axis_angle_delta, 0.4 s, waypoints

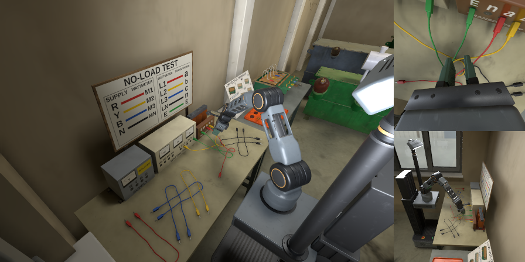R 543 -230 107, 34 15 -93, 42 -91 0, 22. Base. Camera 67 616 872, 47 -63 -62, -79 -61 2

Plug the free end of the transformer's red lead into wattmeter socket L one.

position: -5.8 6.9 -0.4; rotation: 0.00 0.01 1.00 29.3
base: 0.0 0.0 0.0
